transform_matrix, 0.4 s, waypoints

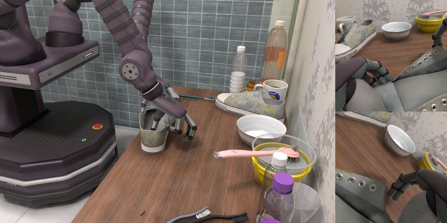R 665 -237 43, -2 -6 -100, 97 22 -4, 77, tips 15 -5 139, 23 87 141, 7 87 140, -9 32 70, -22 32 63. L 568 -68 34, 11 -49 -87, -97 -23 0, 98, tips 15 14 140, 21 -99 140, 4 -98 140, -13 -93 136, -28 -96 121. Camera 879 -966 521, -26 85 -46, 96 29 0
right matrix: -0.223 0.975 -0.023 0.665 0.973 0.221 -0.059 -0.237 -0.052 -0.036 -0.998 0.043; gripper: 0.077; thumb: 0.015 -0.005 0.139; index: 0.023 0.087 0.141; middle: 0.007 0.087 0.140; ring: -0.009 0.032 0.070; little: -0.022 0.032 0.063
left matrix: 0.197 -0.974 0.114 0.568 -0.843 -0.227 -0.488 -0.068 0.501 0.000 -0.865 0.034; gripper: 0.098; thumb: 0.015 0.014 0.140; index: 0.021 -0.099 0.140; middle: 0.004 -0.098 0.140; ring: -0.013 -0.093 0.136; little: -0.028 -0.096 0.121

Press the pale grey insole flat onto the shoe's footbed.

right matrix: -0.224 0.974 0.019 0.661 0.973 0.225 -0.050 -0.238 -0.053 0.007 -0.999 0.023; gripper: 0.063; thumb: 0.015 0.000 0.140; index: 0.024 0.087 0.140; middle: 0.006 0.087 0.140; ring: -0.009 0.032 0.069
left matrix: 0.199 -0.974 0.112 0.568 -0.843 -0.228 -0.488 -0.068 0.500 0.003 -0.866 0.034; gripper: 0.108; thumb: 0.015 0.018 0.139; index: 0.021 -0.105 0.140; middle: 0.004 -0.104 0.140; ring: -0.013 -0.099 0.136; little: -0.028 -0.099 0.121
